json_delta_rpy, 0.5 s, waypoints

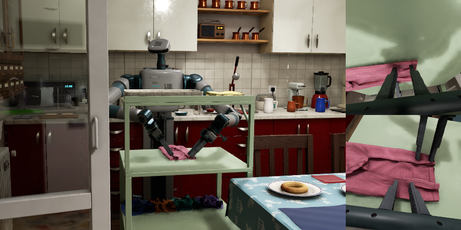R 653 -48 823, -1 57 -82, 100 1 -1, 30. L 709 60 822, 3 -70 -72, 100 2 2, 34. Base. Camera 2793 -467 1301, -97 20 -12, 20 98 1

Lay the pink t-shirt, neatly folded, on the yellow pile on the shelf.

{"right": {"position": {"x": 0.2, "y": 22.1, "z": -3.8}}, "left": {"position": {"x": -0.4, "y": 0.4, "z": -3.1}, "rotation": {"roll": 0.3, "pitch": 0.2, "yaw": 0.0}}, "base": {"forward": 0.0, "left": 0.1, "turn_left": 0.0}}
